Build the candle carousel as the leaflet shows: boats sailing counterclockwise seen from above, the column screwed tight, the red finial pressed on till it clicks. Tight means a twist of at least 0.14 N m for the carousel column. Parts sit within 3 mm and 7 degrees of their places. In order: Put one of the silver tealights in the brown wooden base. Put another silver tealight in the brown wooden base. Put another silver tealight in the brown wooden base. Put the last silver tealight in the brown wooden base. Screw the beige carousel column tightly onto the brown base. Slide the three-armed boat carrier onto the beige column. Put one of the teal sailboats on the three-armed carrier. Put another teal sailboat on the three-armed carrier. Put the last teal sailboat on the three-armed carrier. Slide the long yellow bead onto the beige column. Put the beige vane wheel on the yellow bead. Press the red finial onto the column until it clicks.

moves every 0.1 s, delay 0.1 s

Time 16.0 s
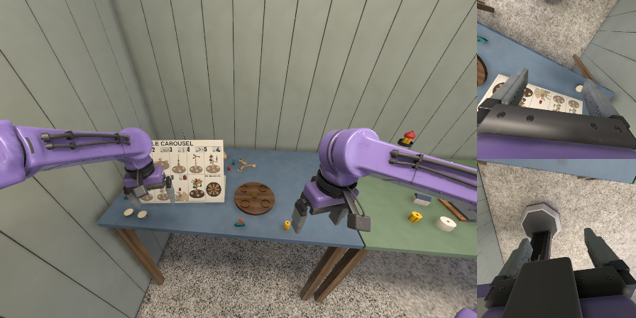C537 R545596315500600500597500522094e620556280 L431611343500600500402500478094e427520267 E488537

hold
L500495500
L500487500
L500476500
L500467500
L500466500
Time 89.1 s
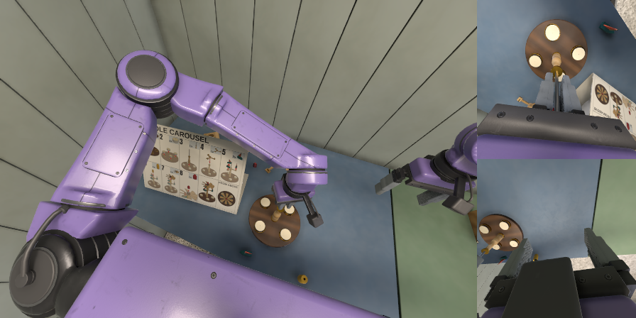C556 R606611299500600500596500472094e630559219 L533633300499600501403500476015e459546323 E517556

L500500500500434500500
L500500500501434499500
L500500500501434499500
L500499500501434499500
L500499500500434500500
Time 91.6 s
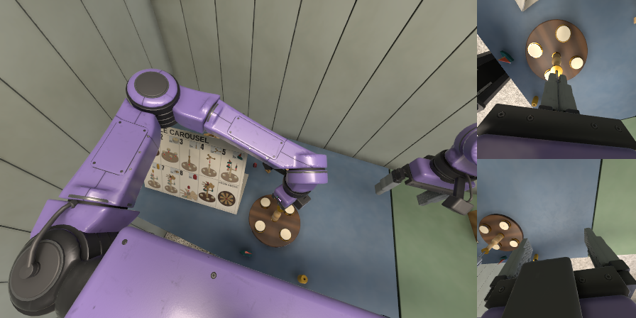C556 R606611299500600500596500472094e630559219 L533633300500600500588500548005e457555327 E517556

L500501500500566501500
L500501500500566501500
L500501500500566501500
L501501500500566501500
L501501500500566501500
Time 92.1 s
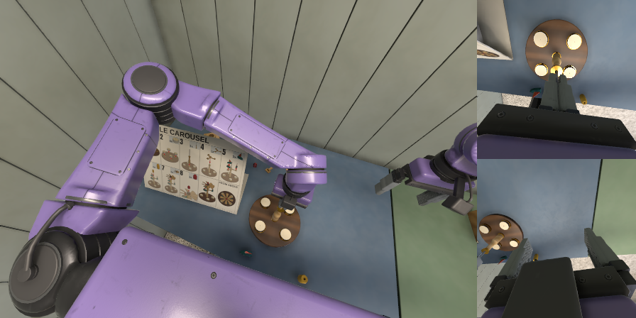C556 R606611299500600500596500472094e630559219 L533633300500600500587500451005e458551326 E517556

L501501500500566501500
L500501500500566501500
L501501500500567501500
L501501500500567501500
L501501500500566501500
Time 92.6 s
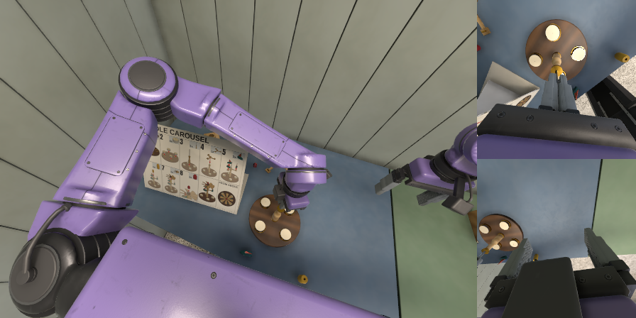C556 R606611299500600500596500472094e630559219 L533633300500600500506500400005e458549325 E517556

L500501499500566501500
L500501499500566501500
L501501499500566501500
L501501499500566501500
L500501499500566501500
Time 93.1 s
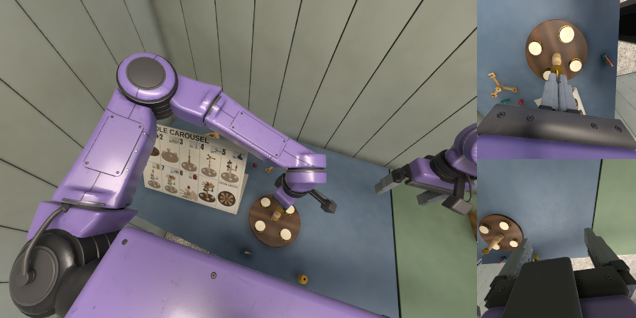C556 R606611299500600500596500472094e630559219 L533633300500600500418500442005e459547324 E517556

L500501499500566501500e503493496
L500501499500566501500
L500501499500566501500
L500501499501566500500
L500501499500567500500
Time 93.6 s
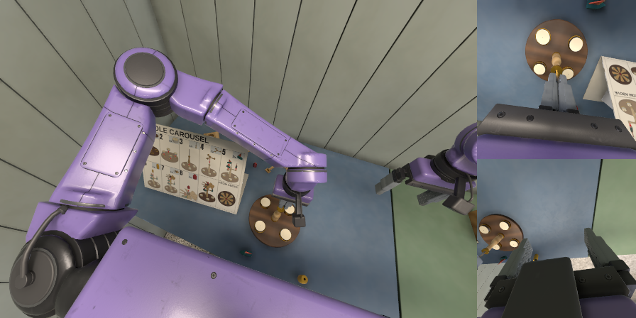C556 R606611299500600500596500472094e630559219 L533633300500600500407500538005e459544322 E517556

L500501499500563500500
L500501499501544500500
L500501499501522500500
hold
hold
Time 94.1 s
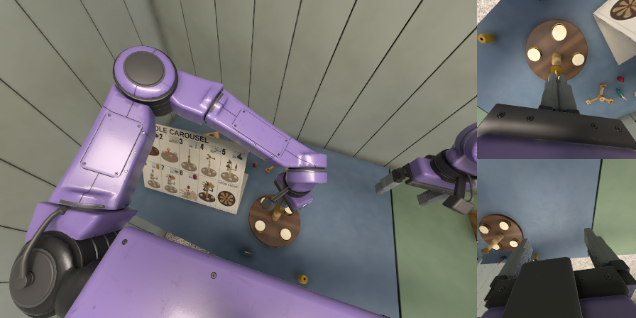C556 R606611299500600500596500472094e630559219 L533633300500600500461500592005e460544322 E517556

hold
L500501499501478500510
L500501499501455500500
L500500499501438500500
L500499500501434500500
